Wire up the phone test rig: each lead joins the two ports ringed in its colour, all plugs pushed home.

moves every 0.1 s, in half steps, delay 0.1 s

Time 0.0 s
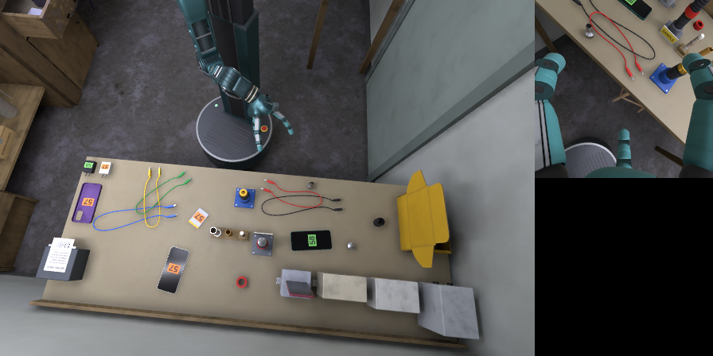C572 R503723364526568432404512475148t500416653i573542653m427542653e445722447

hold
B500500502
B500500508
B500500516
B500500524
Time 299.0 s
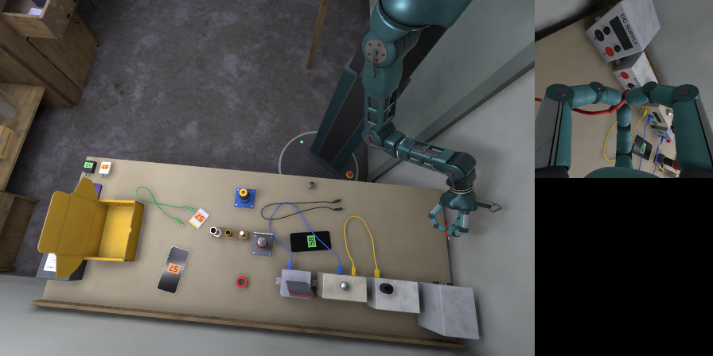C572 R647719273488556418411457483009t500487636i510506636m488507636e599711360

R500542500m506494495e500542500
R500542500m506494495e500542500
R500542500m506494495e500542500
R500540500m506494495e500542500
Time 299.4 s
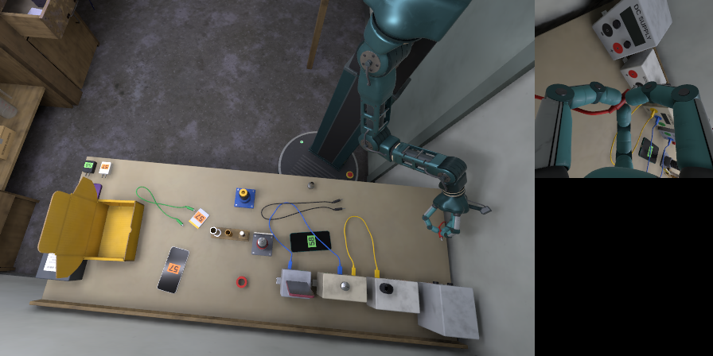C572 R647729273488556418411457483009t500487636i510506636m488507636e599720360

R500540500m506494495e500542500
R500540500m506494495e500542500
R500540500m506494495e500542500
R500540500m506494494e500542500
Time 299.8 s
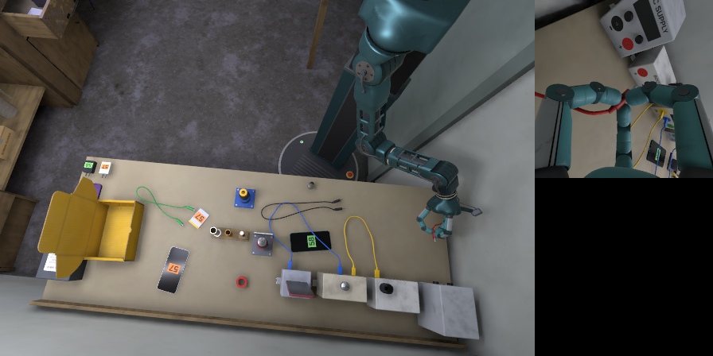C572 R648737273488556418411457483009t500487636i510506636m488507636e599729360

R500534500m506494494e502540498
R500524500m506494495e504536496
R500514500m506494495e502522498
Rm506494495
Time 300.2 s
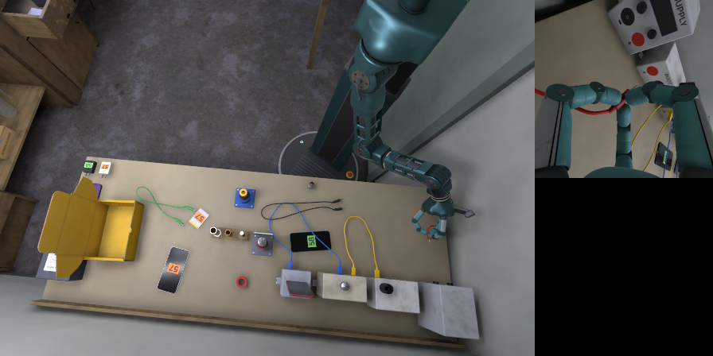C572 R648745273488556418411457483009t500487636i510506636m488507636e600738360

Rm506494495
Rm506494495
Rm506494494
Rm506494494
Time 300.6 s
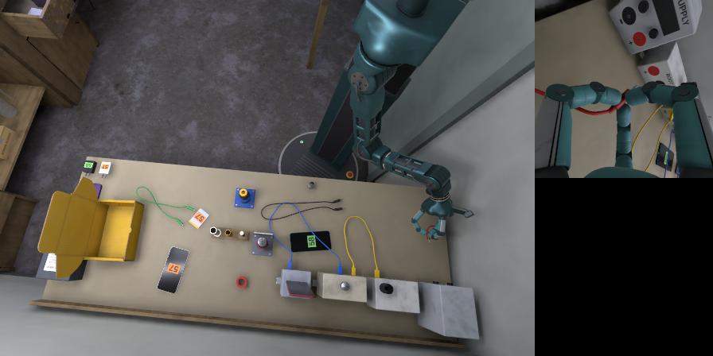C572 R648745273488556418411457483009t500487636i510506636m488507636e600738360

Rm506494495
R500498500m506494495
R500490500m506494495e500490500
R500478500m506494495e500478502
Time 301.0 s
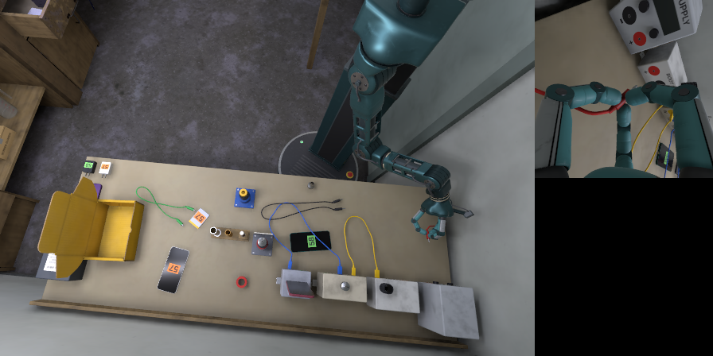C572 R648745273488556418411457483009t500487636i510506636m488507636e600738360

R500468500m506494495e498468502
R500460500m506494495e500462500
R498450500m506494495e502458498
R498448500m506494495e502456498
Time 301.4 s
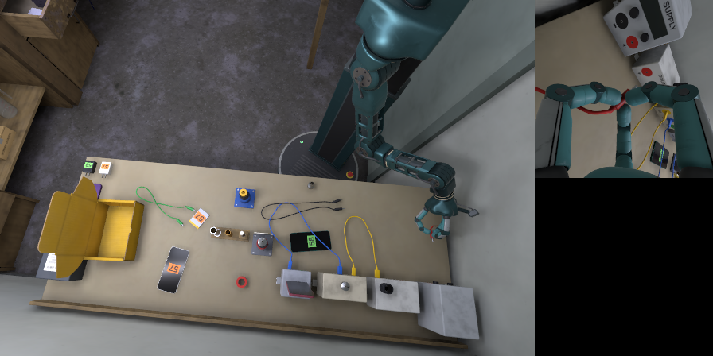C572 R648739273488556418411457483009t500487636i510506636m488507636e600732360

R500454500m506494495e500456500
R500456500m506494495e500456500
R500456502m506494495e500458500
R500460502m506494495e500460502
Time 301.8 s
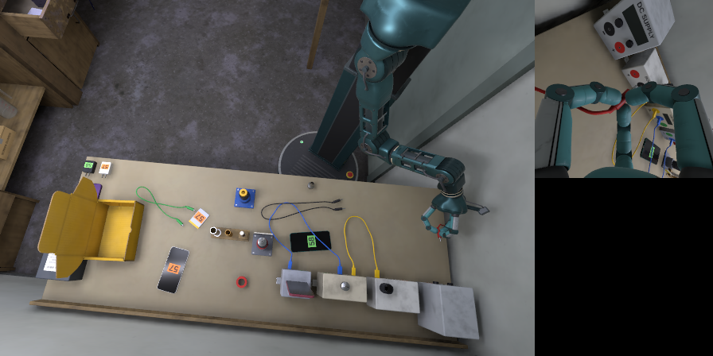C572 R647728273488556418411457483009t500487636i510506636m488507636e600722359

R500460500m506494495e500460500
R500462500m506494495e500460500
R500460500m506494495e500460500
R500462500m506494495e498460502
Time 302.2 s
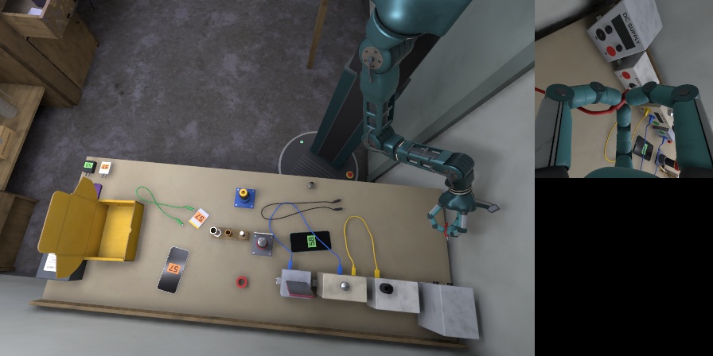C572 R648719273488556418411457483009t500487636i510506636m488507636e600714359

R500460500m506494495e498458502
R498456500m506494495e500458500
R500456500m506494495e500460500
R500460500m506494495e500460500
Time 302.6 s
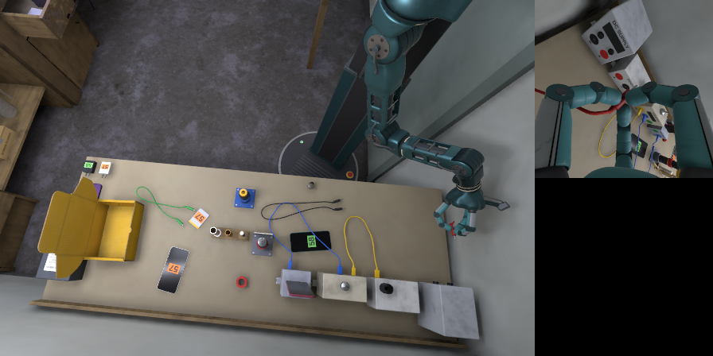C572 R647710273488556418411457483009t500487636i510506636m488507636e600705359

R500460500m506494495e500460502
R500460500m506494494e500460502
R500460500m506494494e500460502
R500464500m506494495e498460502
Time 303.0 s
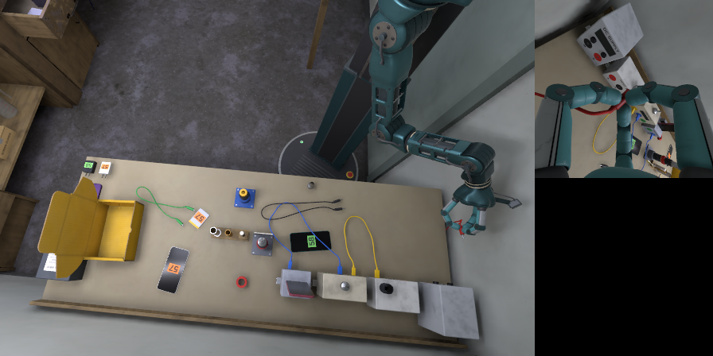C572 R648701273488556418411457483009t500487636i510506636m488507636e600696359

R500472500m506494495e496462506
R500482500m506494495e496474504
Rm506494494
Rm506494494
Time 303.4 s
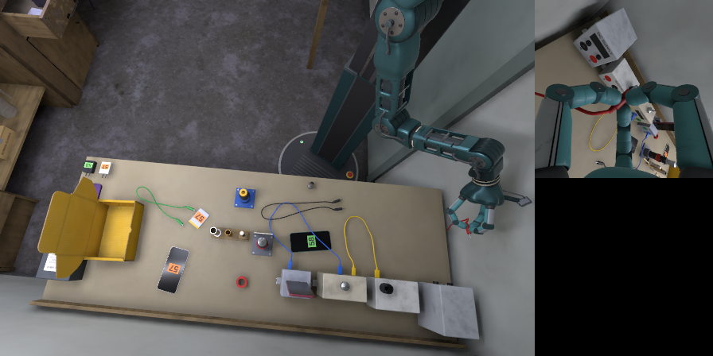C572 R648695273488556418411457483009t500487636i510506636m488507636e600688360

Rm506494495
Rm506494495
Rm506494495
Rm506494494
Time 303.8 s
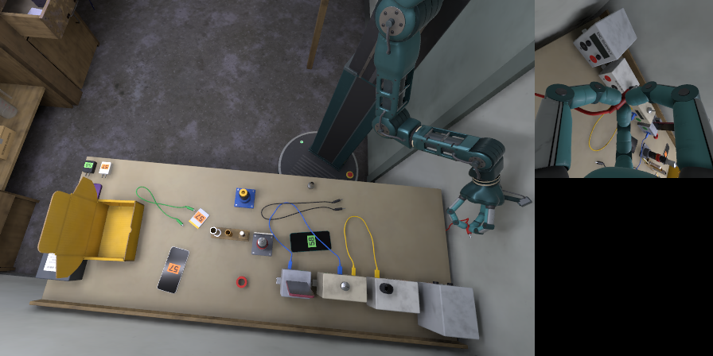C572 R648695273488556418411457483009t500487636i510506636m488507636e600688360

R498496500t500505497i499499500m507493494
R496490496496502502500t500506496i498498499m507493493
R494482490494508502500i498498499m507493493
R489466484490514504500i498498499m507493493
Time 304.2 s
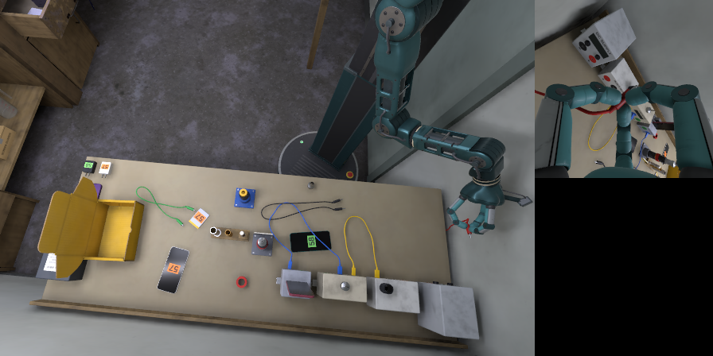C572 R647694273488555418411457484009t500487636i510506636m488507636e600688360

R483452477486518506500i499499500m507492493
R479438469480522509500m508492493
R475432465478526511500m508492493
R473430463476528511500i500499501m508492493
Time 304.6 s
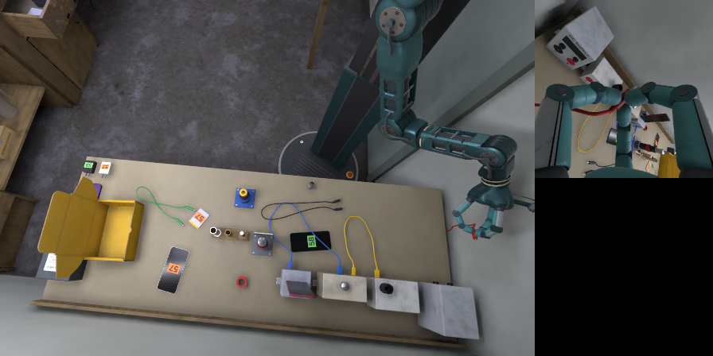C572 R643685268475546415412452500008t500488636i509505635m488507636e604686357

R469432463478528509500m507492493
R461436463482526509500m507492492
R455438464486524508500i500499500m508492492
R451442466490522506500i500499500m508492492
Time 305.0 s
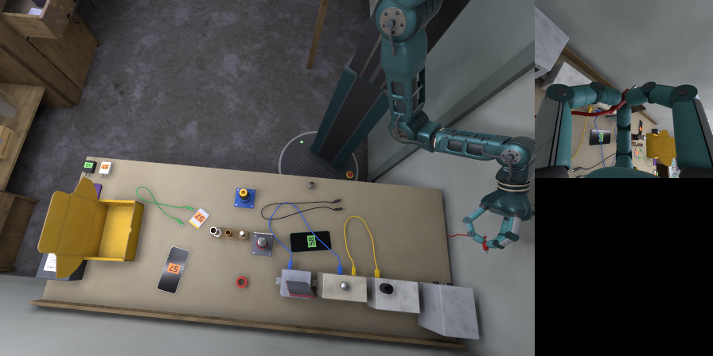C572 R636670260455530416418448525009t500488636i509505636m488507636e610681351

R449446468492522506500i500499500m507492493
R447452470492520506500i500499500m507492492
R449458472492518506500i500499500m507492492
R451464474494516506500i500499500m507492493
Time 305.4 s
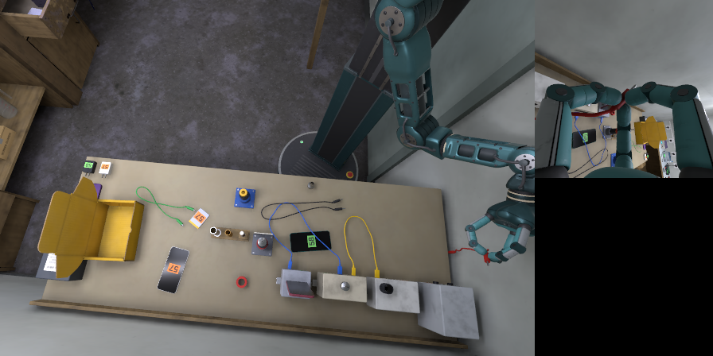C572 R625658253440522423426446541009t500488636i509505636m488507636e612676344

R455468478494516504500i500499500m507492493
R455472480494514504500i500499500m507492493
R455478480496512502500i500499500m507492493
R455482480498512500500i500499500m507492493
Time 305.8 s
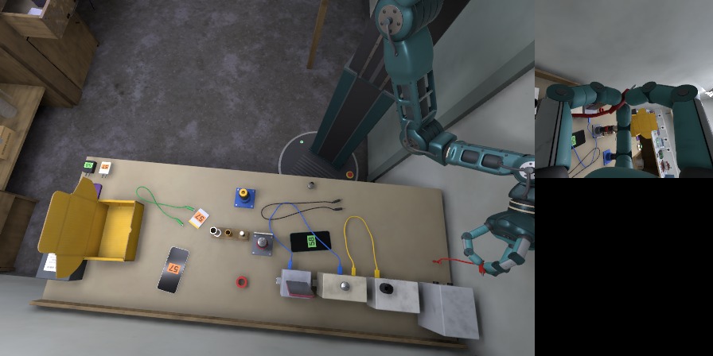C572 R614651248431517430434446552009t500488636i509505636m488507636e612673339

R455486480500512500500i500499500m507492493
R455490482500510500500i500499500m507492492
R455490482500510500500i500499500m507492492
R457492481500510500500i500499500m507492492
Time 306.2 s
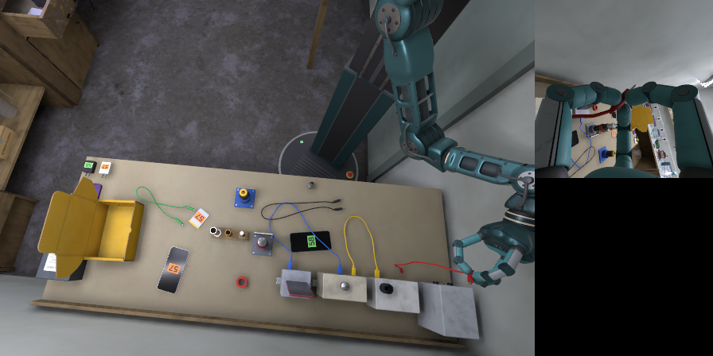C572 R605648243425516436439446558009t500488636i510506636m488507636e609670334

R457494483500510500500i500499500m507492493
R455494484500510500500i500499500m507492493
R457494483500510500500i500499500m507492492
R457496483500510500500i500499500m507492492
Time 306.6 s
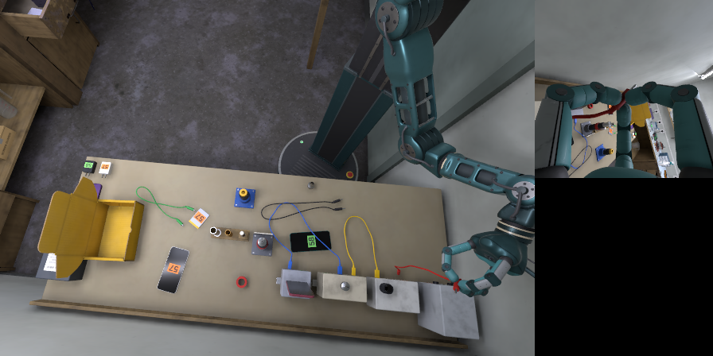C572 R595646239420516442443446562009t500488636i510506636m488507636e606668330

R461496485500508500500i500499500m507492492
R470496489500506500500m507492493
R478496493500506500500m507492493
R488498496m507492493
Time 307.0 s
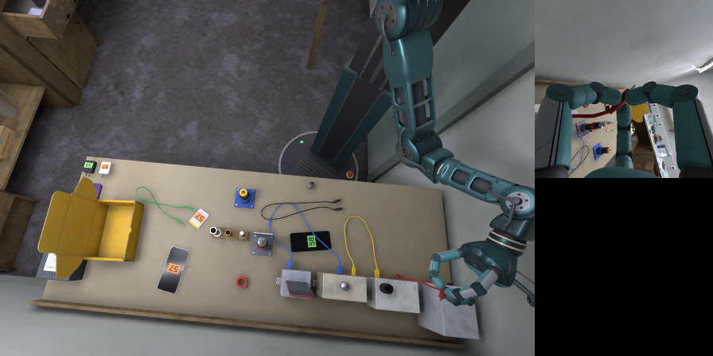C572 R587645236417516447447446566009t500488636i510506636m488507635e604666327

Rm507492493
Rm507492493
Rm507492493
Rm507492493
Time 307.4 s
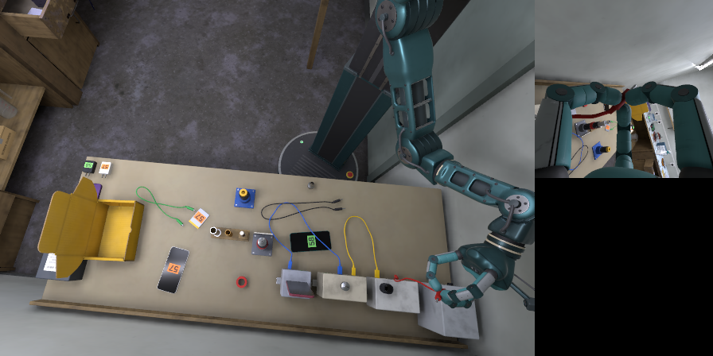C572 R585645236416516448448446566009t500488636i510506636m488507635e603666326

Rm507492493
Rm507492493
Rm507492493
Rm507492493
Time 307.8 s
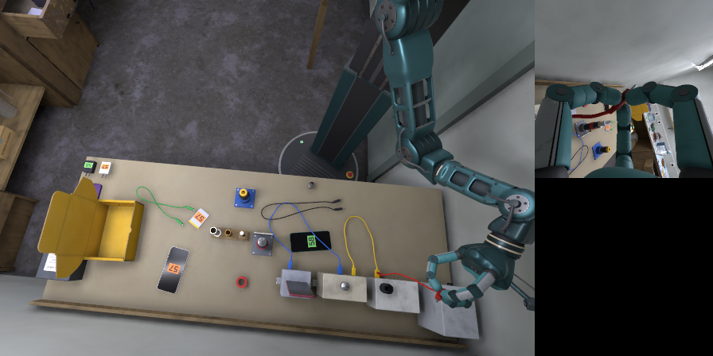C572 R585645236416516448448446566009t500488636i510506636m488507635e603666326

Rm507492493
Rm507492493
R502500500i500499500m507492493
R508498502i500499500m507492493
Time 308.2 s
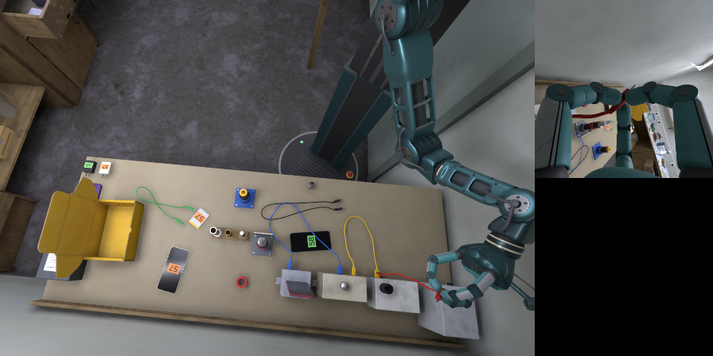C572 R585645236416516448448446566009t500488636i510506636m488507635e603666326

R516496505498498502500i500499500m507492493
R522496509496498504500i500499500m507493493
R528498511496498504500m507493494
R533496515496498504500m507493494
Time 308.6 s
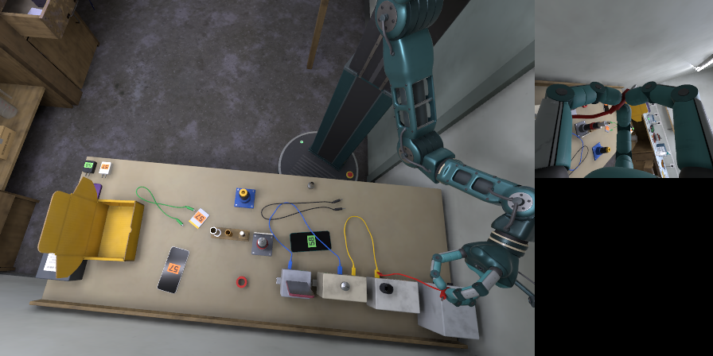C572 R588645237416514447449446567009t500488636i510506636m488507635e605666327

R539496517496496506500m507493494
R543494521494496506500m507493494
R551494526494494506500m507493494
R555494530494494506500m507493494
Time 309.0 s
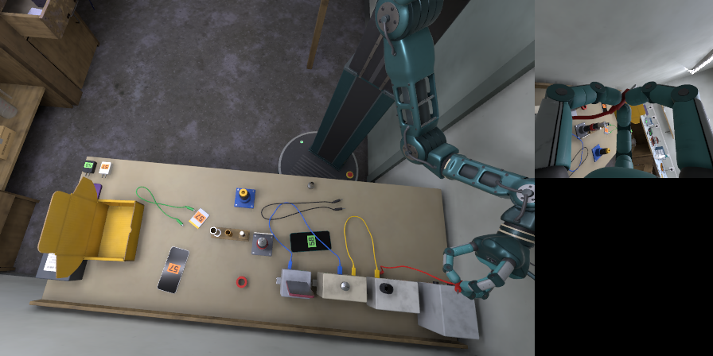C572 R597644240417509445449446567009t500488636i510506636m488507636e608668330

R555496534496494506500m507493494
R555496538496492506500m507493494
R551498542496492506500m507493494
R546500544496492504500m507493494
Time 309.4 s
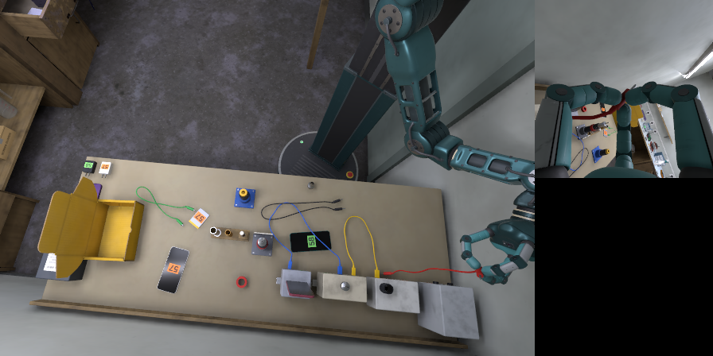C572 R609643247420504440448446566009t500488636i510506636m488507636e613670336

R544502549496492502500m507493494
R540504553498492502500m507493494
R536506555498490502500m507493494
R530510555498490502500m507493494
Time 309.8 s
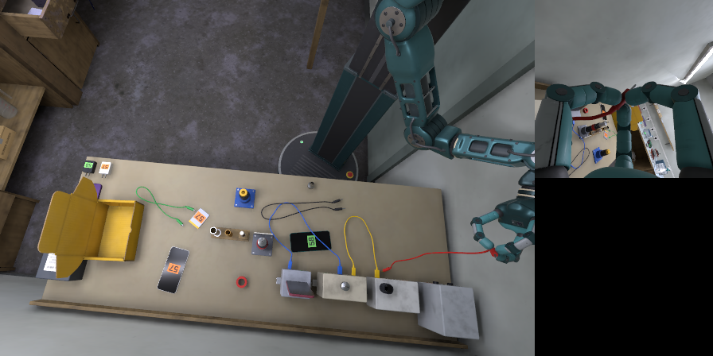C572 R618643258424500435445447564009t500488636i510506636m488507636e616674344

R528514557498492502500m507493494
R526520557500492500500m507493494
R522526555500492500500m507493494
R520530553502492500500m507493494
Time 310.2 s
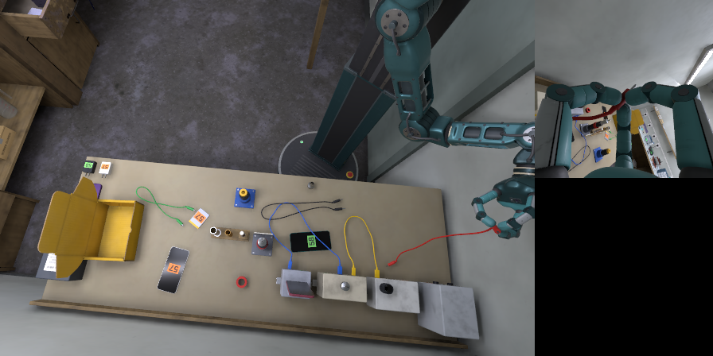C572 R625646270429499429441447560009t500488636i510506636m488507636e616679353

R518534549502494498500m507493494
R518538545502494498500m507493494
R517544541504494498500m507493494
R517550537506492496500m507493494
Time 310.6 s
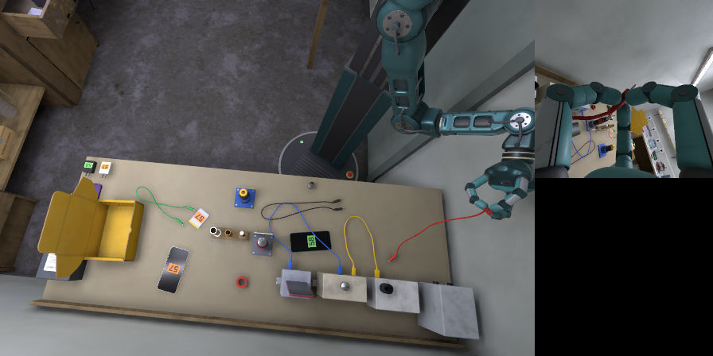C572 R629653281433500425437446556009t500488636i510506636m488507636e612684362

R517554533508492494500m507493494
R517556527508492492500m507493494
R517558523510492492500m507493494
R517560519510492492500m507493494
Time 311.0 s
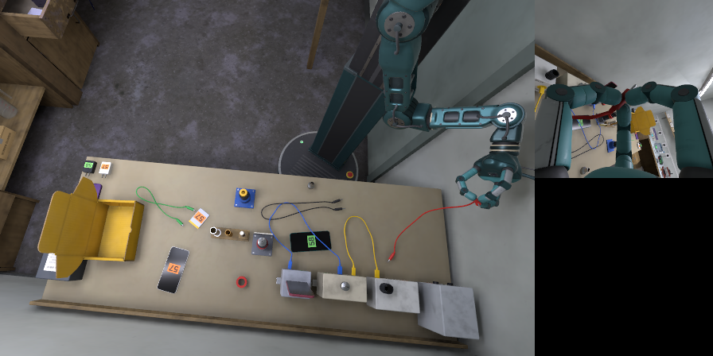C572 R633665288438507422431446549009t500488636i510506636m488507636e608688368

R519558517512490492500m507493494
R516552513512490492500i500499500m507493493
R514546512510492492500i500499500m507493493
R512542510510494492500m507493494
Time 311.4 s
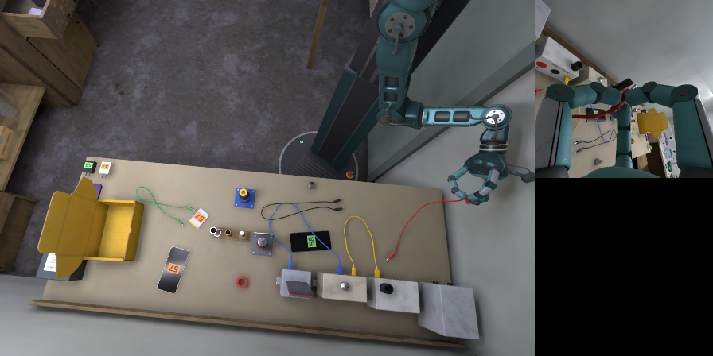C572 R637677292444517419425447540009t500488636i510506636m488507636e604690372

R512536506510494494500m507493494
R510530504508494496500m507493494
R508522504506496496500m507493494
R504516504504496496500m507493494
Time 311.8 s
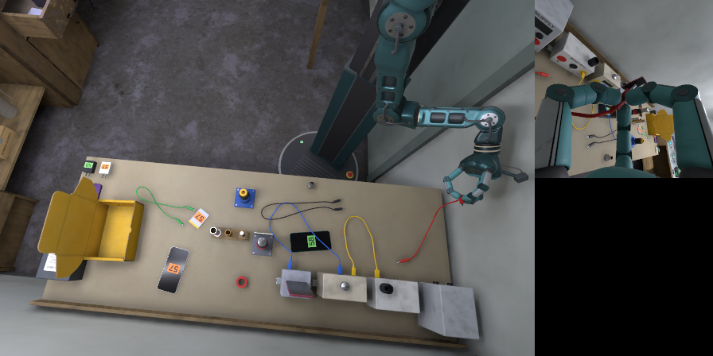C572 R640686293449525418421448533009t500488636i510506636m488507636e602691373

R504510502i500499500m507493493
Ri500499500m507493493
R500500500m507493494
Rm507493494
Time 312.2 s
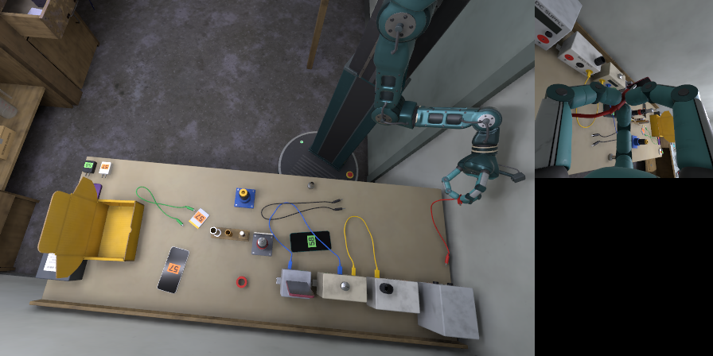C572 R641688294451527417420449531009t500488636i510506636m488507636e601691373

Rm507493494
Rm507493494
Rm507493494
Rm507493494
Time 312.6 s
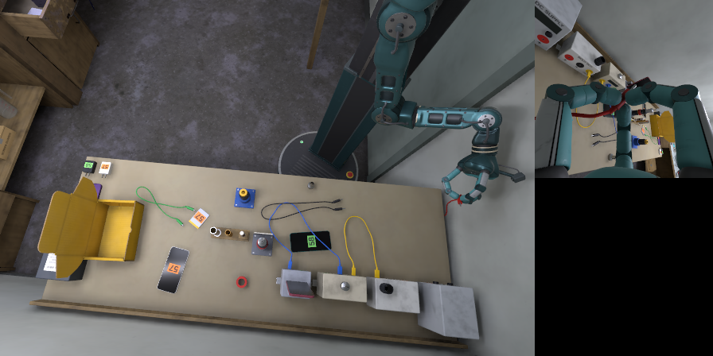C572 R641688294451527417420449531009t500488636i510506636m488507636e601691373

Rm507493494
Rm507493494
Rm507493494
Rm507493494
